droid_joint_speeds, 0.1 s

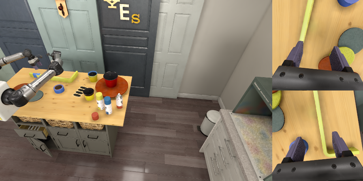R joints 100 20 -107 60 -53 68 -58, 674 -86 228, 0 45 -90, 100 0 0, 66. L joints 84 25 -74 79 -90 87 -29, 616 76 228, 4 -30 -95, -99 -14 0, 66. Torso joints 424. Base. Camera -625 -1259 1250, 73 13 -67, 21 -98 3

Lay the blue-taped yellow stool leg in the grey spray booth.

[-0.23, 0.00, -0.08, -0.16, -0.16, -0.02, -0.26, 0.30, -0.18, -0.18, -0.07, -0.65, -0.06, -0.16, -0.70, 0.30, 0.000, 0.000, 0.000, 0.00]
